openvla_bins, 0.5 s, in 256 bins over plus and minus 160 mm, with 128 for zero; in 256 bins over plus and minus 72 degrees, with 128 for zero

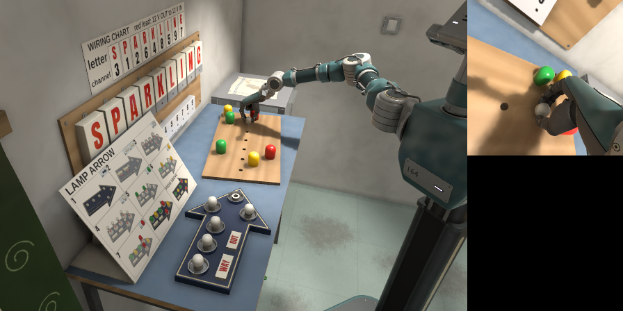R 69 -164 1553, -5 84 55, -90 -28 35, 19, tips 15 30 124, 24 63 125, 6 64 125, -10 40 63, -21 39 57. Base. Camera 758, 3 -83 -55

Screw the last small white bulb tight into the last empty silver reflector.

129 119 121 128 127 128 10 128 128 128 128 127 128 128 127 128 128 128 125 128 128 126 128 128 128
